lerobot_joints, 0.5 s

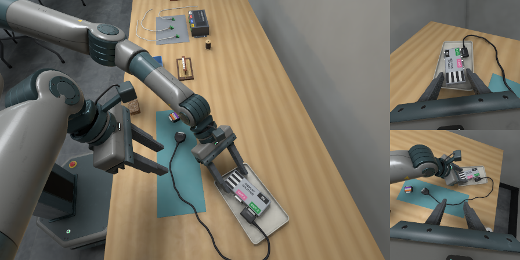R joints 103 59 -101 137 -112 83 -100, 537 -285 213, 44 -5 -90, -1 -100 5, 54. L joints 70 -15 -87 43 -107 37 -6, 737 -332 37, 33 -61 -72, -89 -46 -1, 72. Torso joints 711. Camera 578 -502 650, 12 53 -84, 97 -26 -2
{"right_j1.pos": 102.5, "right_j2.pos": 58.9, "right_j3.pos": -101.1, "right_j4.pos": 137.3, "right_j5.pos": -112.4, "right_j6.pos": 83.0, "right_j7.pos": -99.6, "right_grip.pos": 42, "left_j1.pos": 69.6, "left_j2.pos": -15.2, "left_j3.pos": -86.6, "left_j4.pos": 42.7, "left_j5.pos": -106.6, "left_j6.pos": 37.3, "left_j7.pos": -5.5, "left_grip.pos": 56, "t1.pos": 710.9}

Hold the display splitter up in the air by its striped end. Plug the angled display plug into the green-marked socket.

{"right_j1.pos": 102.5, "right_j2.pos": 58.9, "right_j3.pos": -101.1, "right_j4.pos": 137.3, "right_j5.pos": -112.4, "right_j6.pos": 83.0, "right_j7.pos": -99.6, "right_grip.pos": 42, "left_j1.pos": 75.7, "left_j2.pos": -7.9, "left_j3.pos": -87.4, "left_j4.pos": 61.1, "left_j5.pos": -112.2, "left_j6.pos": 43.5, "left_j7.pos": 9.9, "left_grip.pos": 56, "t1.pos": 710.8}
